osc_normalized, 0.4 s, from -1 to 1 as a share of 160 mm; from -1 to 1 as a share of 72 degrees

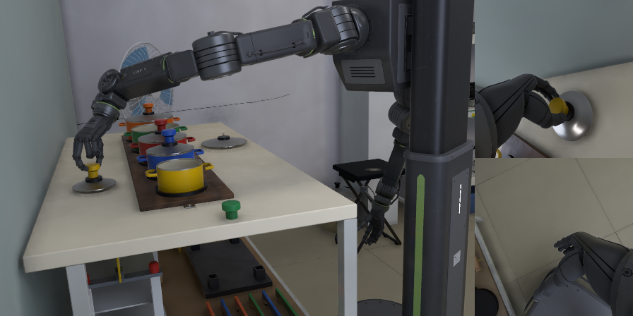R 276 -276 441, 27 72 -64, 10 -68 -73, 81, tips 13 -10 103, 18 89 104, 3 90 105, -11 90 102, -24 88 86. L 452 683 910, -1 0 -100, 17 -98 0, 29, tips 13 -19 104, 20 -60 105, 5 -61 105, -8 -34 54, -18 -33 49. Base. Camera -590 1228 1177, 69 -69 -24, -72 -70 -6

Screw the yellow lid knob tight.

[0.000, 0.000, 0.000, 0.000, 0.000, 0.000, -1.00, 0.000, 0.000, 0.000, 0.000, 0.000, 0.000, 0.000, 0.000, 0.000, 0.000, 0.000, 0.000, 0.000, 0.000, 0.000, 0.005, 0.001, -0.008, -0.003, -0.006, -0.146, 0.68, 0.000, -0.024, -0.014, -0.002, 0.031, -0.008, 0.002, 0.030, -0.010, 0.000, 0.000, -0.008, 0.006, 0.000, -0.011, 0.000, 0.000, 0.000]
